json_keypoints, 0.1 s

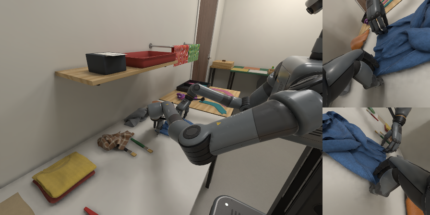R 574 -181 801, 7 -1 -100, 34 94 1, 34, tips 17 22 124, 26 72 124, 6 72 125, -15 73 121. L 632 40 800, 8 1 -100, -37 93 -2, 34, tips 17 -22 124, 26 -72 125, 6 -73 125, -15 -73 121. Base. Camera 232 672 1317, 47 -77 -43, -85 -53 2
{"right": {"points": [565.9, -180.0, 920.6, 564.7, -206.5, 800.5, 583.1, -155.6, 801.3], "thumb": [16.9, 21.5, 123.6], "index": [25.8, 72.1, 124.5], "middle": [5.6, 72.1, 124.6], "ring": [-14.9, 72.6, 121.4]}, "left": {"points": [622.0, 39.0, 919.9, 621.7, 65.0, 799.6, 641.9, 14.6, 801.0], "thumb": [17.1, -21.7, 123.8], "index": [25.8, -72.2, 124.8], "middle": [5.6, -72.6, 124.6], "ring": [-14.9, -72.6, 120.7]}, "base": [0.0, 0.0, 0.000]}

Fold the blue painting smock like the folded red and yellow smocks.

{"right": {"points": [566.1, -180.0, 918.4, 564.8, -206.7, 798.3, 583.3, -155.6, 799.0], "thumb": [17.0, 21.2, 124.0], "index": [25.8, 72.3, 124.5], "middle": [5.6, 72.1, 124.4], "ring": [-15.3, 72.4, 121.4]}, "left": {"points": [622.2, 39.1, 917.9, 622.0, 64.9, 797.7, 642.0, 14.6, 799.0], "thumb": [17.2, -21.5, 123.9], "index": [25.7, -72.3, 124.8], "middle": [5.6, -72.5, 124.7], "ring": [-15.3, -72.5, 120.7]}}
